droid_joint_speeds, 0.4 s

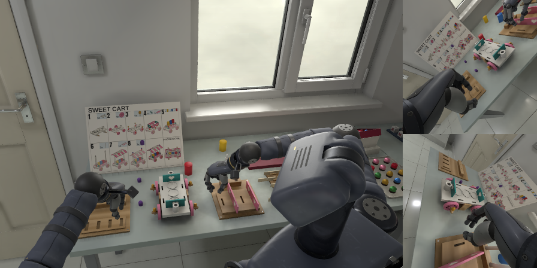R joints 99 45 -105 113 68 -48 40, 533 -98 104, 2 0 -100, 80 60 2, 14, tips 15 32 125, 23 61 125, 6 61 125, -10 40 66, -21 40 59. L joints 82 66 -73 108 86 -63 7, 541 260 162, 1 0 -100, -82 57 -1, 11, tips 15 -28 124, 16 -66 125, 6 -43 74, -10 -41 66, -21 -39 60. Torso joints 576. Base. Camera -158 381 868, 73 -43 -53, -50 -87 2

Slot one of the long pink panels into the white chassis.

[-0.01, 0.28, -0.08, -0.17, 0.89, 0.28, -1.55, 0.85, 0.000, 0.000, 0.000, 0.000, 0.000, 0.000, 0.000, 0.000, 0.000, 0.000, 0.000, 0.000, 0.000, 0.000, 0.000, 0.00, 0.00, 0.00, 0.00, 0.00, 0.00, 0.00, 0.88, 0.000, 0.000, 0.000, 0.000, 0.000, 0.000, 0.000, 0.000, 0.000, 0.000, 0.000, 0.000, 0.000, 0.000, 0.000, 0.001, 0.000, 0.000, 0.000]
